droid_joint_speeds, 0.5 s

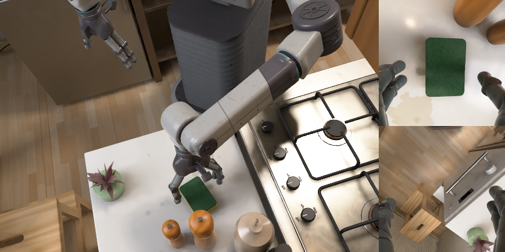R joints 129 29 -89 104 114 -97 -14, 562 -60 204, 0 0 -100, 0 100 0, 126, tips 0 -75 146, 12 74 147, -12 74 147. L joints -57 143 64 65 -86 76 -4, 754 314 54, 22 19 -96, 85 -51 9, 102, tips 0 60 145, 12 -59 147, -12 -59 147. Torso joints 153. Camera 1008 533 951, -39 -32 -86, -48 87 -10

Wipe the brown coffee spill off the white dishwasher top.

[0.00, 0.00, 0.00, 0.00, 0.00, 0.00, 0.00, 0.00, 0.000, 0.000, 0.000, 0.000, 0.000, 0.000, 0.000, 0.000, 0.000, 0.28, 0.00, 0.06, 0.08, 0.09, 0.29, 0.01, 0.18, 0.000, -0.002, 0.002, 0.000, 0.000, 0.000, 0.000, 0.000, 0.000, -0.002]
